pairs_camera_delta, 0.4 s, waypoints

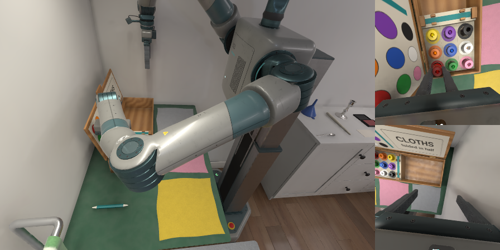R -219 -353 1016, -12 75 65, -13 -66 74, 128. L -309 114 817, -12 75 65, 98 1 17, 30. Camera 1546, 12 -75 -65

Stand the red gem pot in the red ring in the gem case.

R: position x=+0 y=+0 z=+0 rotation rx=+0.0 ry=+0.0 rz=+0.0 | L: position x=-1 y=+6 z=+5 rotation rx=+0.2 ry=+0.3 rz=+0.0 grip=-6
